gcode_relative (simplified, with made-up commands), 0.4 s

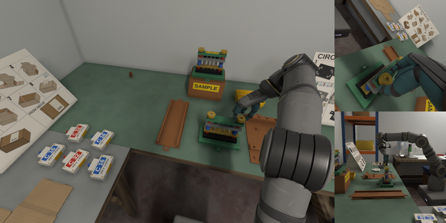R 468 12 936, 0 0 -100, -22 98 0, 16, tips 13 19 105, 13 59 106, 5 36 62. Base. Camera 20 178 1345, 71 17 -69, 23 -97 0

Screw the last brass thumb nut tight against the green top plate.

G91 G1 X1.1 Y-0.4 Z0.4 A0.0 B0.1 C-39.6 S0.0
M100 (thumb) 1.4 13.4 -4.7
M100 (index) 1.8 -13.4 -4.6
M100 (middle) 0.2 -0.3 -2.6
